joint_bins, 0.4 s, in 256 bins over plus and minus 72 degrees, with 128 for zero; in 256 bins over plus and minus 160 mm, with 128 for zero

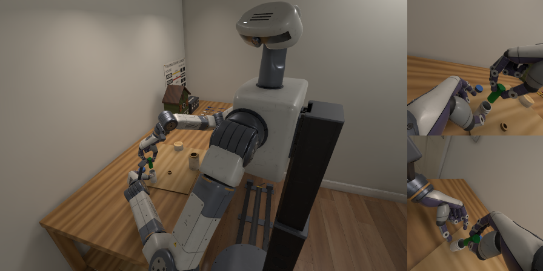R joints 49 10 -60 97 29 -79 32, 535 85 145, 0 0 -100, 82 57 0, 12, tips 16 34 124, 23 58 125, 6 64 125, -10 43 55, -22 41 50. L joints 8 39 -29 103 62 -26 44, 532 125 87, 11 -85 -51, -99 -13 0, 29, tips 15 -16 124, 15 -77 126, 7 -43 74, -10 -40 66, -22 -39 59. Torso joints 814. Base. Camera -70 616 711, 43 -75 -50, -87 -49 -1

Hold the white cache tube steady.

128 127 127 127 127 128 128 1 129 130 128 128 128 128 128 127 128 128 128 128 128 128 128 126 122 126 122 124 134 126 78 128 128 128 128 128 128 128 128 128 128 128 128 128 128 128 128 128 128 128
